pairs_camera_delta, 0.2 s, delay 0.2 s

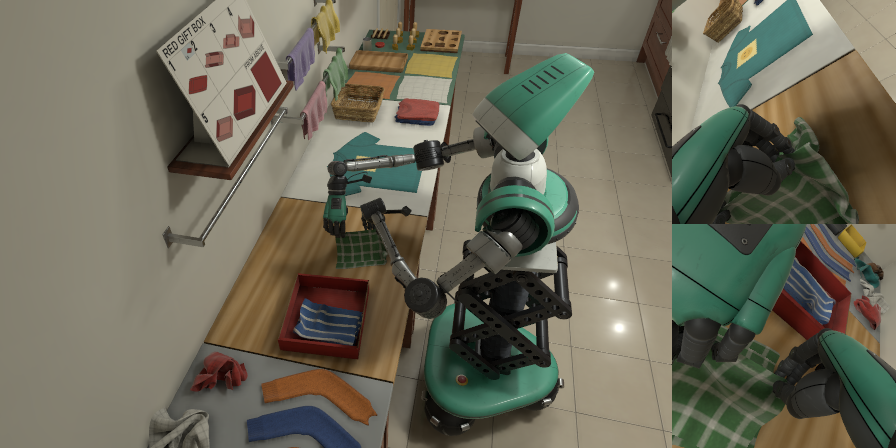R 19 28 1756, 6 72 69, -10 69 -71, 0, tips 17 46 122, 21 59 126, 5 54 124, -12 51 122, -28 52 109. L 145 25 1743, 6 73 68, -6 68 -73, 0, tips 16 -45 122, 22 -57 126, 3 -53 124, -12 -50 122, -27 -51 109. Base. Camera 1303, -6 -73 -68

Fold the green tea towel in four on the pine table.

R: position x=-1 y=-13 z=-12 thumb thumb_x=+5 thumb_y=+33 thumb_z=-21 index index_x=-2 index_y=-26 index_z=-12 middle middle_x=+0 middle_y=-9 middle_z=-4 ring ring_x=+0 ring_y=+0 ring_z=+0 little little_x=+0 little_y=+0 little_z=+0 | L: position x=-1 y=-13 z=-12 thumb thumb_x=+5 thumb_y=-34 thumb_z=-22 index index_x=-3 index_y=+25 index_z=-12 middle middle_x=+2 middle_y=+9 middle_z=-5 ring ring_x=+0 ring_y=+0 ring_z=+0 little little_x=+0 little_y=-1 little_z=+0 | base forward=+0 left=+0 turn_left=+0.0
